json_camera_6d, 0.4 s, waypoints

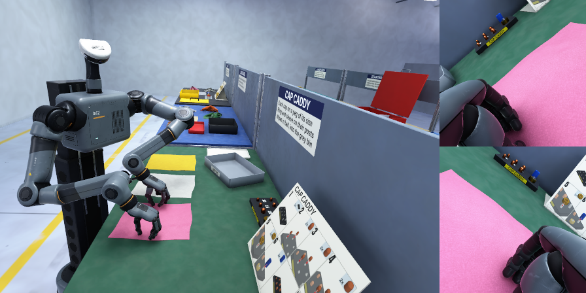R -268 324 989, -4 94 34, 100 2 7, 29, tips 17 12 124, 24 57 125, 6 59 125, -13 57 121. L -282 258 1178, -5 94 33, -100 -2 -8, 16, tips 17 -28 122, 24 -56 122, 6 -66 122, -13 -40 64. Base. Camera 665, 6 -94 -33
{"right": {"position": [-0.268, 0.324, 0.989], "rotation": [-0.057, -0.343, 0.938, 0.997, 0.021, 0.068], "gripper": 0.029, "thumb": [0.017, 0.012, 0.124], "index": [0.024, 0.057, 0.125], "middle": [0.006, 0.059, 0.125], "ring": [-0.013, 0.057, 0.121]}, "left": {"position": [-0.282, 0.258, 1.178], "rotation": [0.065, 0.334, -0.940, -0.997, -0.022, -0.077], "gripper": 0.016, "thumb": [0.017, -0.028, 0.122], "index": [0.024, -0.056, 0.122], "middle": [0.006, -0.066, 0.122], "ring": [-0.013, -0.040, 0.064]}, "base": [0.000, 0.000, 0.000]}

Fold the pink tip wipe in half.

{"right": {"position": [-0.268, 0.326, 0.989], "rotation": [-0.057, -0.343, 0.938, 0.998, 0.019, 0.068], "gripper": 0.020, "thumb": [0.016, 0.012, 0.124], "index": [0.023, 0.048, 0.124], "middle": [0.006, 0.051, 0.125], "ring": [-0.013, 0.048, 0.120]}, "left": {"position": [-0.281, 0.261, 1.179], "rotation": [0.066, 0.336, -0.940, -0.997, -0.021, -0.078], "gripper": 0.015, "thumb": [0.017, -0.029, 0.123], "index": [0.024, -0.058, 0.124], "middle": [0.006, -0.064, 0.124], "ring": [-0.013, -0.040, 0.066]}, "base": [0.000, 0.000, 0.000]}
